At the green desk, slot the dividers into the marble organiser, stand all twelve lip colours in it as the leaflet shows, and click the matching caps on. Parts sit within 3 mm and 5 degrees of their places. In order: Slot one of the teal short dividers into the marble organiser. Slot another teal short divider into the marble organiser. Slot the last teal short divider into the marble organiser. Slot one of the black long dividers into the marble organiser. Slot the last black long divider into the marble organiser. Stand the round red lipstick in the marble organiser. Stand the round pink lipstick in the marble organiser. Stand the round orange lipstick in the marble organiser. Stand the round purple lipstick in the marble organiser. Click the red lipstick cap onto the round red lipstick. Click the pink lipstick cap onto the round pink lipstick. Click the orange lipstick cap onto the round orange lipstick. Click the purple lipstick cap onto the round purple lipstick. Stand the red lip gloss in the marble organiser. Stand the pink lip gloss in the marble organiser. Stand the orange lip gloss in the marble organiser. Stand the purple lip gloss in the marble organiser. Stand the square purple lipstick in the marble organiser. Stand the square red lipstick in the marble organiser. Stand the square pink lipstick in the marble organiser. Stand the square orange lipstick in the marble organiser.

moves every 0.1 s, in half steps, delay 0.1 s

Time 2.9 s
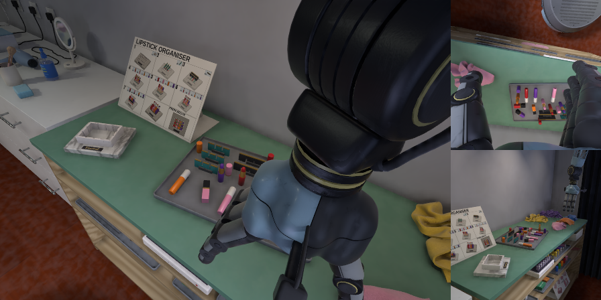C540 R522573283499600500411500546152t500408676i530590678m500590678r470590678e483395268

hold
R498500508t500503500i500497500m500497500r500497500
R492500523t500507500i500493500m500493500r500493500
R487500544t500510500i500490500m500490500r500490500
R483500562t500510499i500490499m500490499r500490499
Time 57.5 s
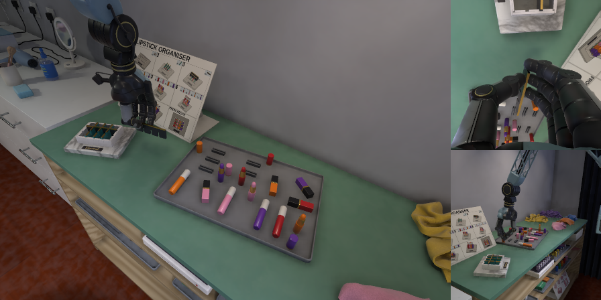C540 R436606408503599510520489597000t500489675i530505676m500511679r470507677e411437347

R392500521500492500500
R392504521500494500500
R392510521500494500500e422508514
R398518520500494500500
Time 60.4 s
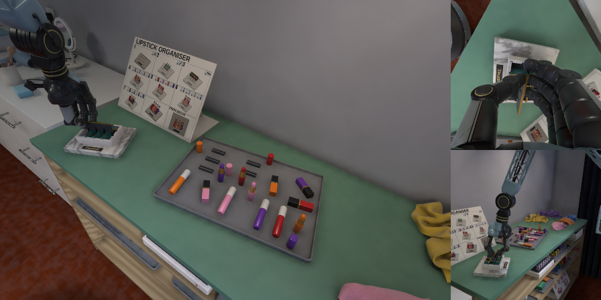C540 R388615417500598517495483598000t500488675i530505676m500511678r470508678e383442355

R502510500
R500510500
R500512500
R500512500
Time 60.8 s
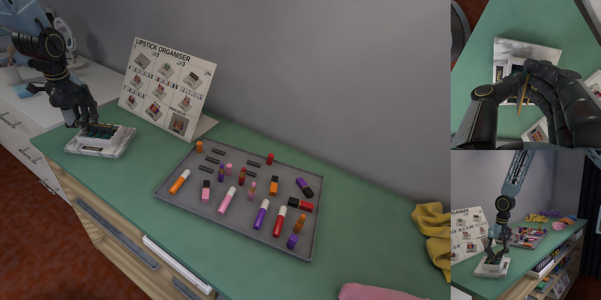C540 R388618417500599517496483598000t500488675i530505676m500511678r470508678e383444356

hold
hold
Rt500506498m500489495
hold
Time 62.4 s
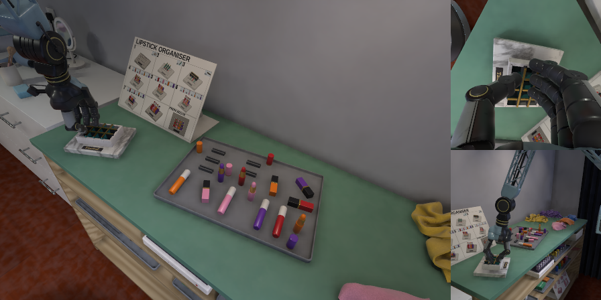C540 R388619417500599517496483598013t500481675i530514677m500517678r470516678e383445357

R500482500
R500468498
R500460498
R502462500
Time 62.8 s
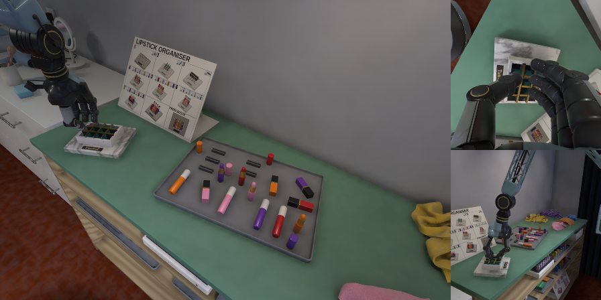C540 R388614417500598517496483598013t500481676i530516678m500517678r470517678e383443355

R500474500
R500486500
hold
hold
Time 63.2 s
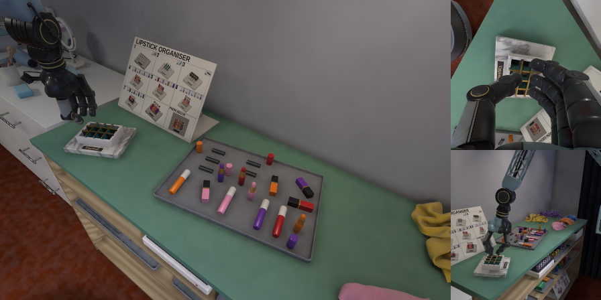C540 R388609417500598517496483598013t500481676i530516678m500517678r470517678e382439351

hold
Rt500492503i500512504m500507503r500511504
Rt500475507i500535508m500528507r500535507
Rt500447506i500580496m500554505r500579495
Rt500439499i500584483m500562497r500584483
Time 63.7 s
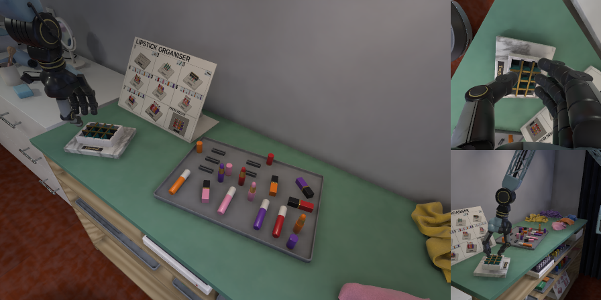C540 R388609417500599517496483598044t500468681i530539685m500534684r470539684e382439351

Rt500449493i500561479m500546493r500568474
Ri500529484
Rt500485495i500516489r500517487
Rt500493497i500512490r500508494
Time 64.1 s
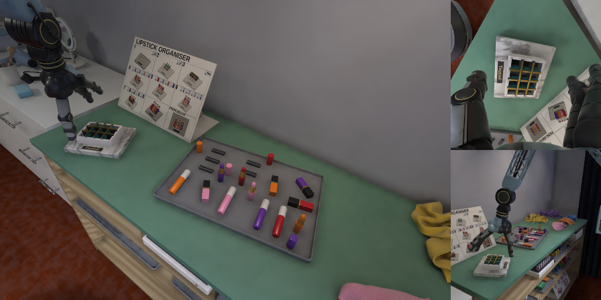C540 R388609417500599517496483598152t500412678i530614665m500589679r470619661e382439351

Rt500498498i500508493m500500499
R509490496500502500500t500503499m500496499
R522478493t500507500m500493500
R542476488t500509500m500491500
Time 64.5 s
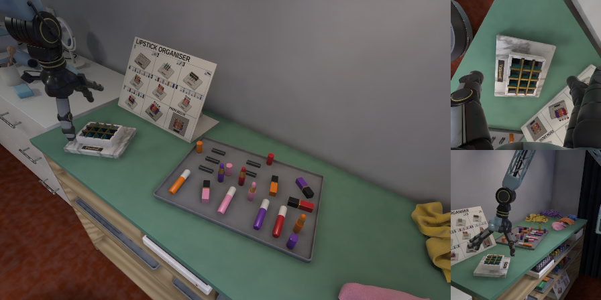C540 R389608417501599517496483598152t500411676i530620661m500587678r470625657e382438351

R560480484498502500500t500510500m500490500
R569488480t500509500m500490500
R569492480t500508500m500490500
R569494478498502501500t500506500m500489500
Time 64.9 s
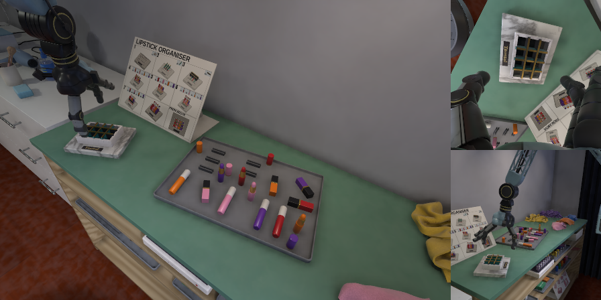C540 R402604413501599516497484599129t500422677i530620661m500574678r470625657e390434347

R571496478t500506499m500489499
R569498480498502500500t500506499m500489499
R569500480498502500500t500507499m500489500
R569500478498504500500t500508500m500489501
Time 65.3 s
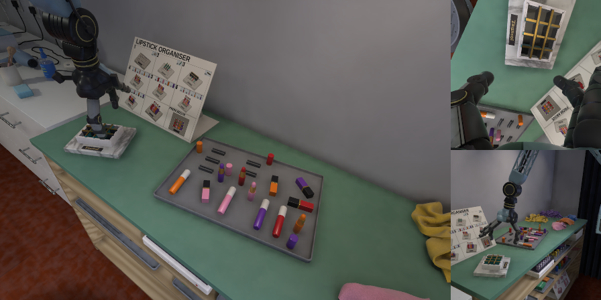C540 R417603408501599515498485599108t500430676i530620661m500561678r470625657e402433345

R571500478t500509500m500489501
R569500480498502501500t500509500m500489500
R569500480498502501500t500509500m500489500
R569502480498502500500t500509500m500488500e537502491
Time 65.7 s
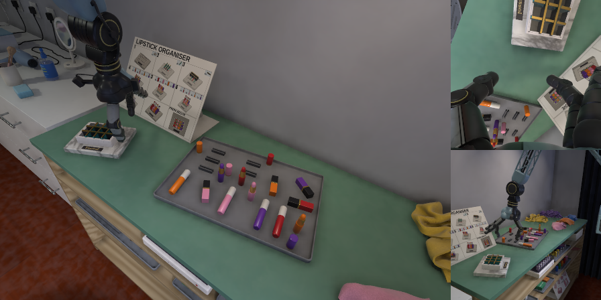C540 R432604403500599514500486599085t500439676i530620661m500547678r470625657e412433342

R569502478498504500500t500509500m500488500e535504492
R569502478t500509500m500488500e540504489
R569502478498504500500t500510500m500488500
R569502478t500511500m500489500
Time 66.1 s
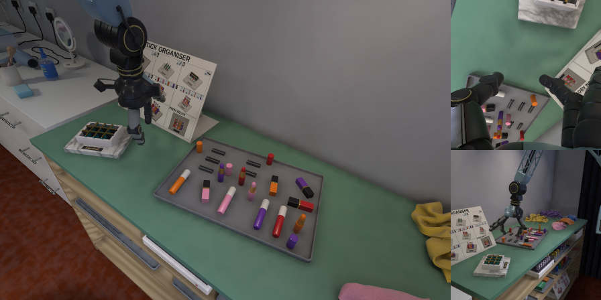C540 R448604399501599513503487599061t500449676i530620661m500533678r470625657e422434340

R569502480498502500500t500512500m500494500
R569502480498504501500t500512500m500496500
R569502480t500512500
R569502480498502500500t500512500
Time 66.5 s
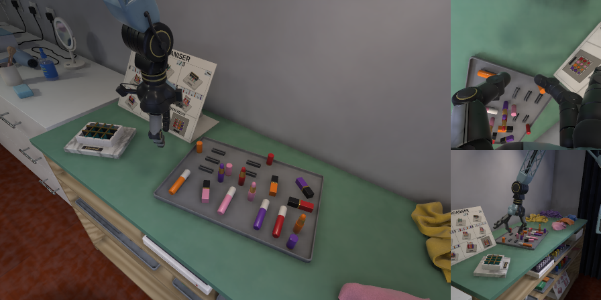C540 R463605394500599511505489599040t500462676i530620661m500525678r470625657e431435337

R569504478498502500500t500501499m500497499
R569504478498504500500t500503499i500503498m500493498r500498502
R571504478t500503500i500505496m500501500r500499500
R569504478498502500500m500502500
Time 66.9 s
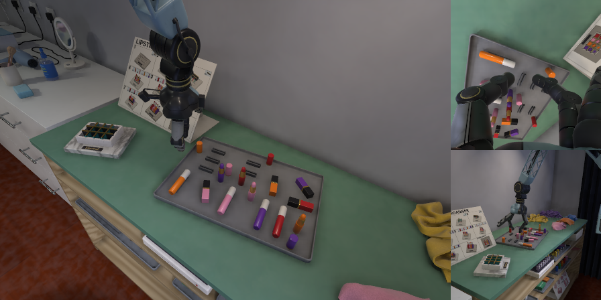C540 R478605389500600510507490599030t500468675i530621660m500521677r470624658e440438334

R569504480498502500500t500504501r500501499
R567504479498502500500t500501500i500501499m500498500
R569504480498504500500t500504499i500499501m500492498r500502498
R569506478t500502500i500502498m500501501r500505496
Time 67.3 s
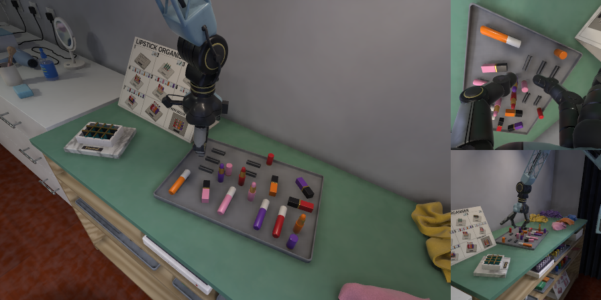C540 R493606385500600508508492599027t500472676i530623659m500522678r470621660e448441331

R569508478498502500500i500502498m500503501
R569506480m500505501
R567508479500502500500r500503497
R567510477i500503497
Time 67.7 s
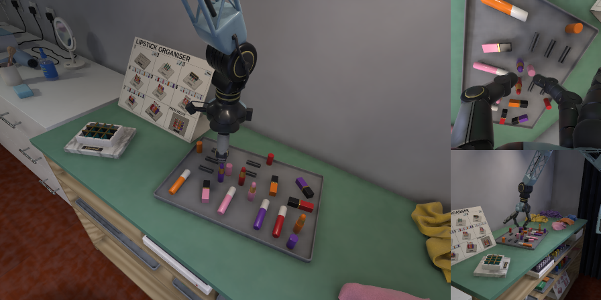C540 R508608380500600507510493599027t500473676i530622659m500523678r470624658e456445328

R567512479498502500500
R553516484r500503497
R538518489
R520512493
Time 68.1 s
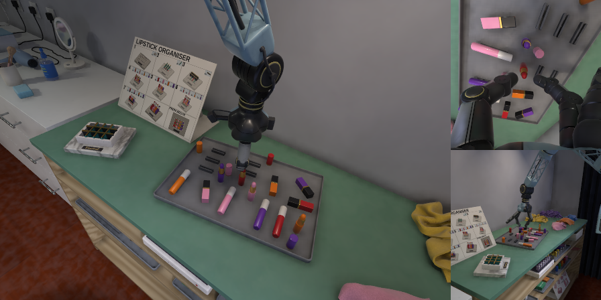C540 R521611376500600506511494599027t500473676i530622659m500524678r470622659e464451326

R507504498500502498500
hold
hold
R501510502
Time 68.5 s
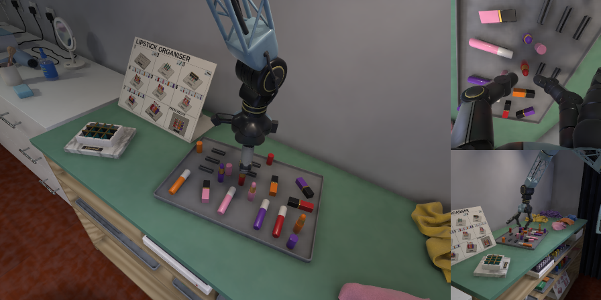C540 R522612376501600506512494599027t500473676i530622659m500524678r470622659e466452326

R501524502500498500500
R499536504
R498542500e507528520
R500536500e504524517
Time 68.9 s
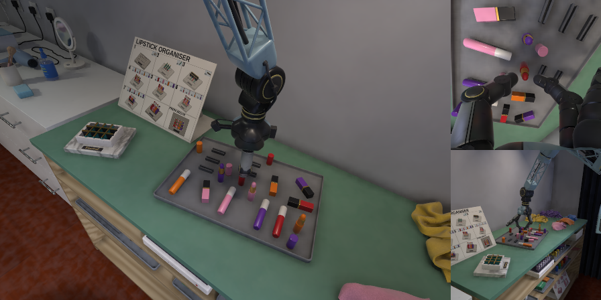C540 R522618376500600506511494599027t500473676i530622659m500524678r470622659e467456327

R500526502e506518510
R500512500e503508503
Re502502500
R498500500
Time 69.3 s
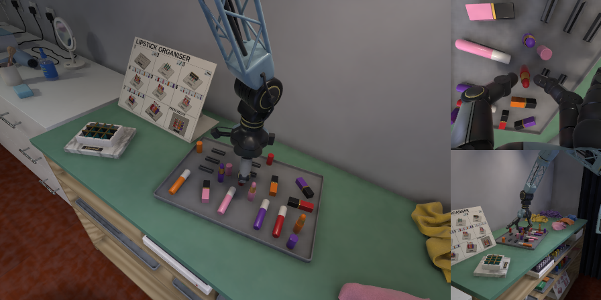C540 R523623376501600506511494599027t500473676i530622659m500524678r470622659e469460330

hold
R500500500t500502500i500502498m500498500r500503498
Rt500505500m500495500
Rt500505500
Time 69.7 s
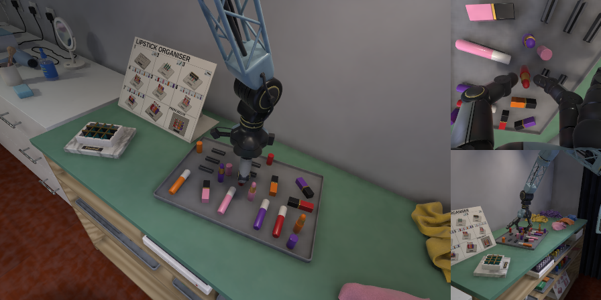C540 R522623376501600506511494599026t500474676i530622660m500523678r470623658e469460330

Rt500505500i500503497m500495500
Rt500505500m500495500
Rt500505500m500495500
Rt500505500m500495500
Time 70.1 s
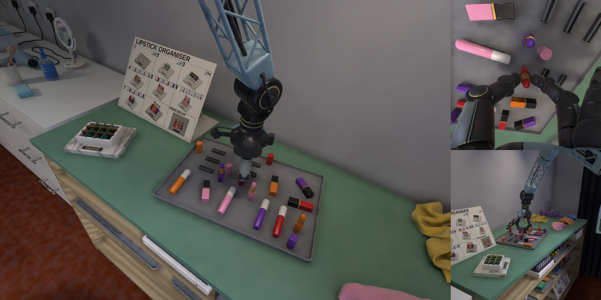C540 R522623376501600506511494599014t500480676i530621661m500517678r470624657e469460330

Rt500503499i500503497m500495498r500499501
Rt500506497i500500499m500489495r500494505
Rt500509496i500496503m500485493r500493506
R500498500t500509496i500494505r500492506
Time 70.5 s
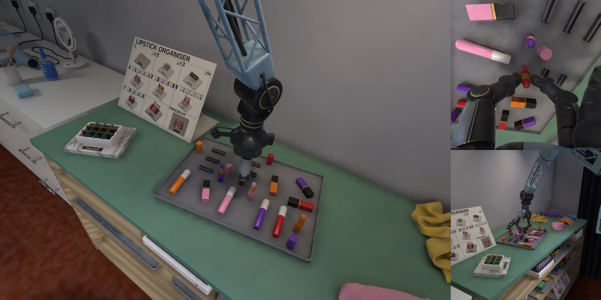C540 R522623376501600506511494599012t500481676i530618663m500516678r470621660e469460330

R500480500t500510496i500495504m500485494r500492506
R496460501498498500500i500496503r500492506
R484436504r500492505
R471422509500500500500i500497502r500492505
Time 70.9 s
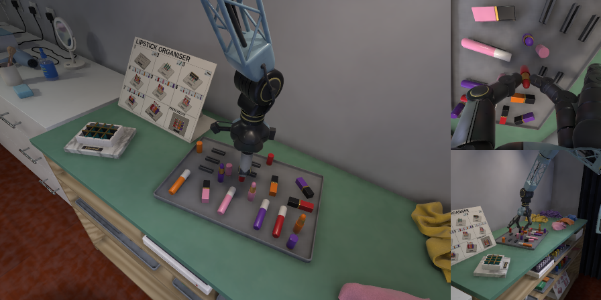C540 R522617376501600506510494599011t500482676i530611668m500516678r470612667e467457329

R451420517r500492505
R429430522r500492505
R412446530i500499500r500492504
R406460532i500499501r500493504
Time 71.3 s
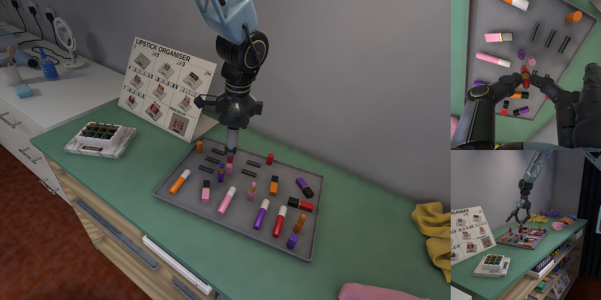C540 R509601380501600506510494599011t500482676i530608670m500516678r470602673e455443327

R401472533i500497502r500494503
R399478533i500496502
R397484534i500499501
R397490534i500499500
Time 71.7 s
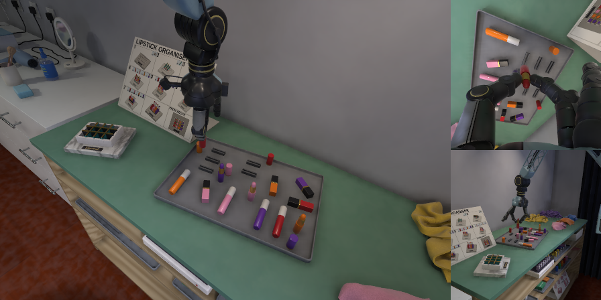C540 R488595388501600506511494599011t500482676i530604672m500516678r470595676e441435330

R397494534500502502500i500498501
R397496534i500499500
R397498534i500497501
R397498534
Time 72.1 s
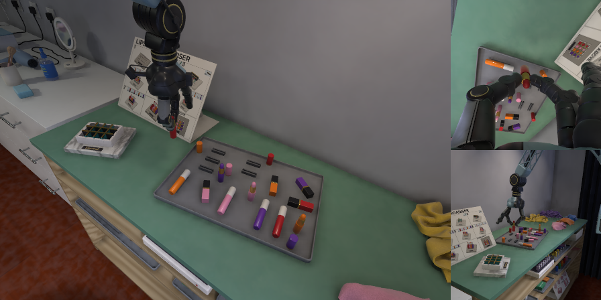C540 R465593395501600506512494599011t500482676i530603673m500516678r470595676e428431334

R397502532i500495502
R399504533i500495502
R397504534i500495502
R395504534
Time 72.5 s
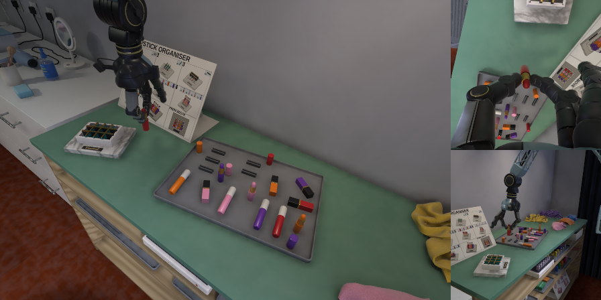C540 R443594403501600506512494599011t500482676i530597675m500516678r470595676e415430338

R397508532
R397510532
R397510534
R397510534e431514522
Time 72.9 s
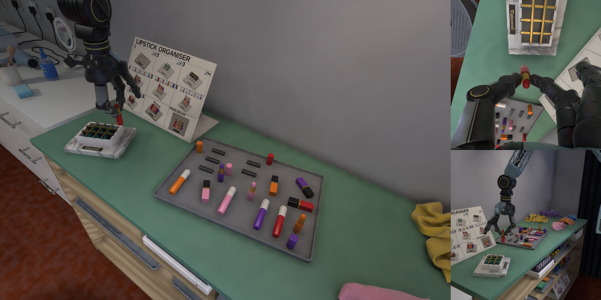C540 R420596410501600505512495599011t500482676i530595676m500516678r470595676e401431343

R399514535500502500500
R401520533
R408528529
R420534526
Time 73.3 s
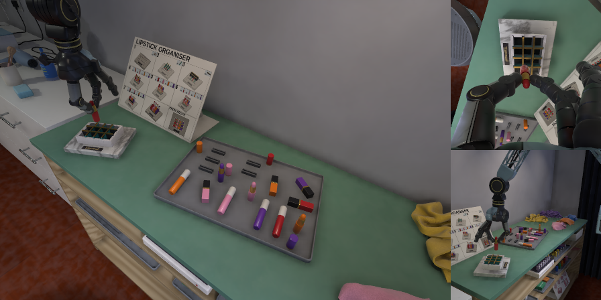C540 R398600418501600505513495599011t500482676i530595676m500516678r470595676e386435348

R447536516
R473530510
R491518502501500502500
hold
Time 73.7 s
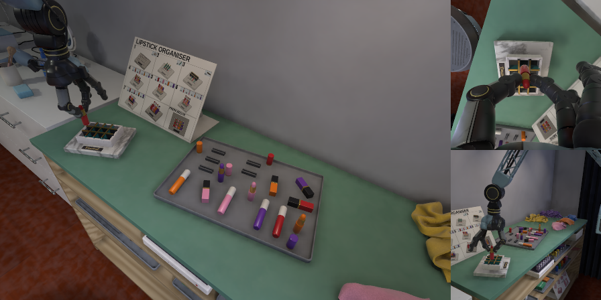C540 R388607421501600505512495599011t500482676i530595676m500516678r470595676e378441353

hold
hold
R500510500502500500500
R500520500
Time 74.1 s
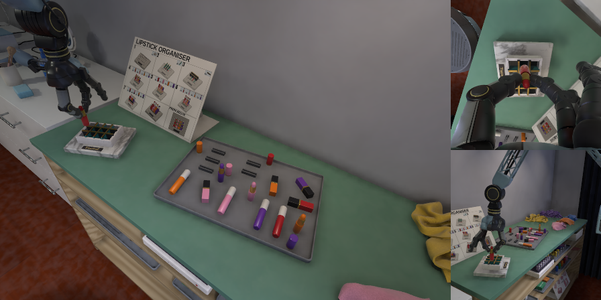C540 R388607421501600506513494599011t500482676i530595676m500516678r470595676e379441354

R500526498
R500526500
R500528500
R500532500
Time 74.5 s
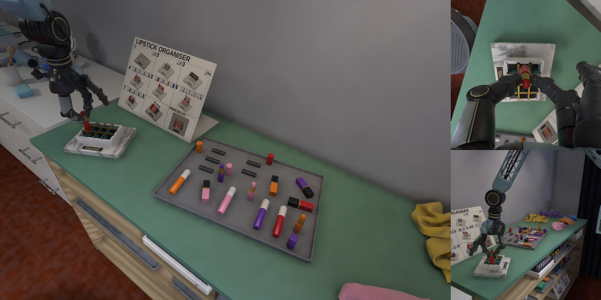C540 R388613421501600506513494599011t500482676i530595676m500516678r470595676e380444356

R502532500
R502526500
R500514498
R500504500
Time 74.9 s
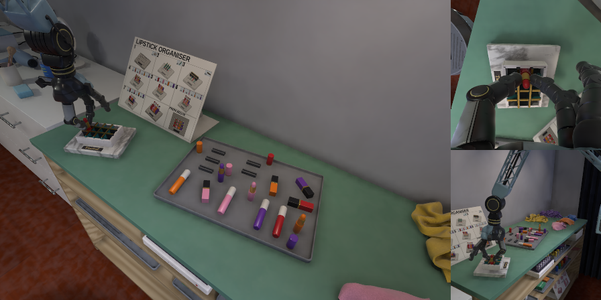C540 R388619421501600506513494599011t500482676i530595676m500516678r470595676e380449360

hold
hold
Rt500505498m500493497
Rt500501500m500499500
Rt500499500m500501500
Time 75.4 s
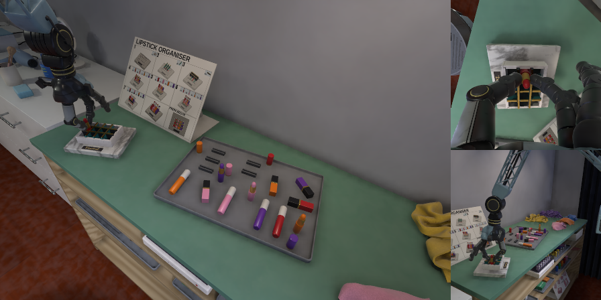C540 R388619421501600506513494599012t500481676i530595676m500516678r470595676e380449360

hold
Rt500499500
Rt500499500m500501500
Rt500495500i500502499m500505500r500502499
Rt500492500i500514492m500508500r500515492
Rt500494500i500517491m500505500r500522487
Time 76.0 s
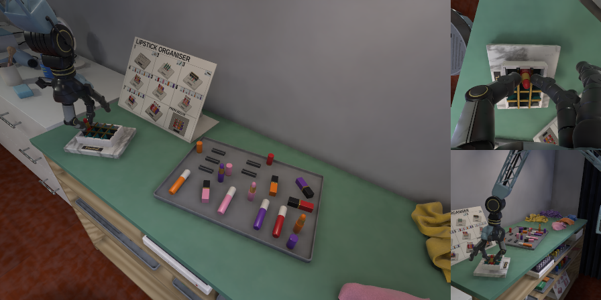C540 R388619421501600506513494599017t500479676i530596676m500519678r470595676e380449360

Rt500497500i500516490r500522486
Ri500514491r500514490
Ri500512491r500508493
R500490498i500509493r500505496
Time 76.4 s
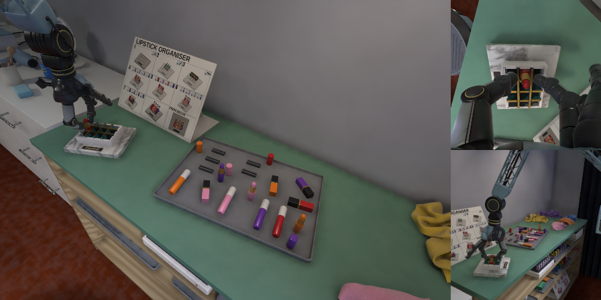C540 R388619421501600506513494599028t500473676i530615665m500524678r470619662e380449360

R502472499r500503497
R516454494i500504496r500505496
R542446481
R569450470r500503497
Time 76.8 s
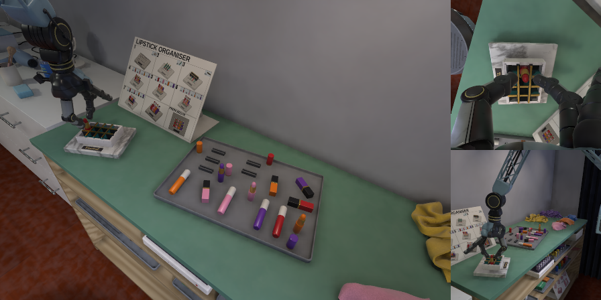C540 R389614421501600506513494599028t500473676i530622659m500524678r470622660e381445357

R590464462i500504496
R599478458i500503497
R599488458
R599492458
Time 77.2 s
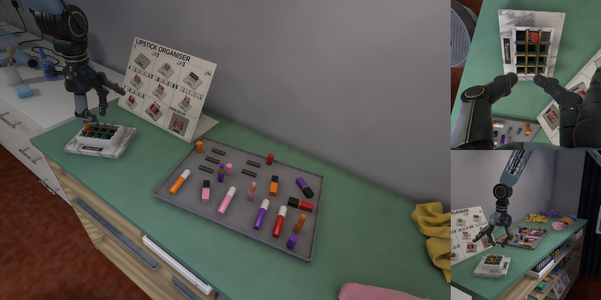C540 R407606413501600507513493599028t500473676i530621660m500524678r470625657e393437350

R601494457
R603496457i500503497
R601498457
R601500459
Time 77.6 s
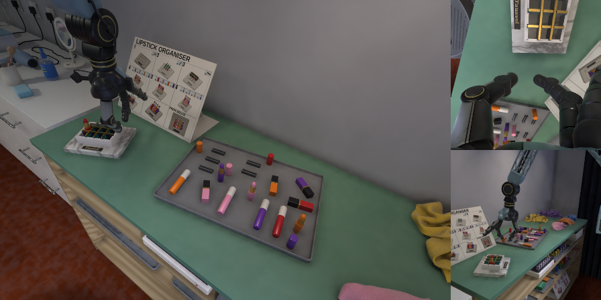C540 R429604404500600506513494599028t500473676i530620661m500524678r470625657e409435345

R601500459500498498500i500503497e559500479
R601502457
R601502457i500503497
R603502459i500503497
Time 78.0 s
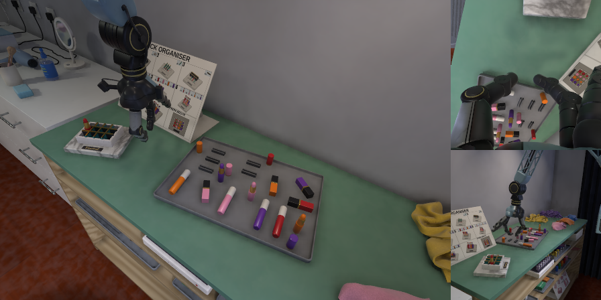C540 R451604394501600507511493599028t500473676i530619662m500524678r470625657e424434339

R601502459i500503497
R599504456498500500500i500503497
R601506457i500504496
R601506457
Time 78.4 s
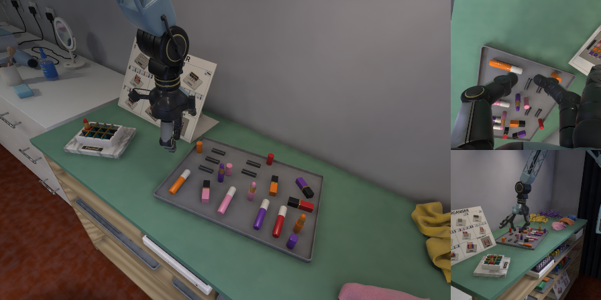C540 R473605385501600506511494599028t500473676i530616664m500524678r470625657e438436333

R601506457i500506495
R599506458
R599508458
R601508457i500505496
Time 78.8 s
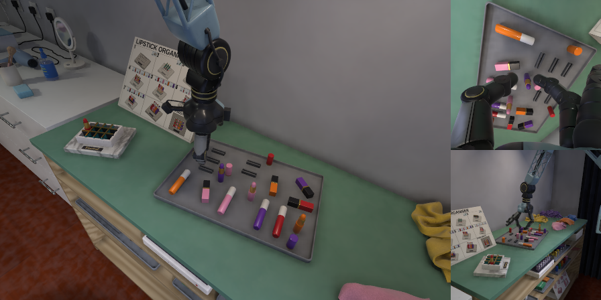C540 R495606376500600506511494599028t500473676i530617664m500524678r470625657e452440326

R601508457i500505496
R597512458i500505496
R590514462i500504496
R574516469i500503497e537528484
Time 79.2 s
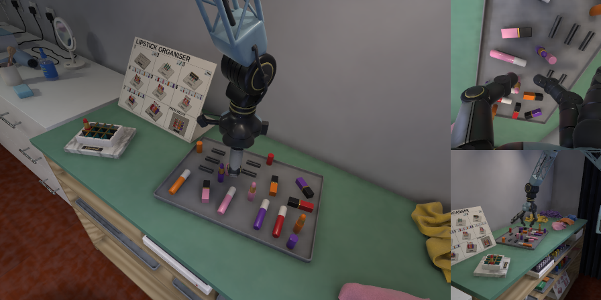C540 R517608366500600506511494599028t500473676i530622660m500524678r470625657e465445318

R550518479
R525516490
R509506496
hold
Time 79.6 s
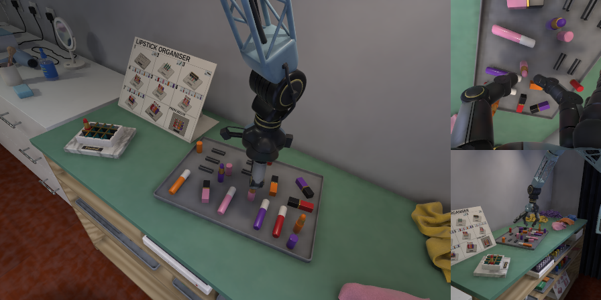C540 R528612361500600506511494599028t500473676i530624657m500524678r470625657e472451316

hold
hold
R502512500
R501524502
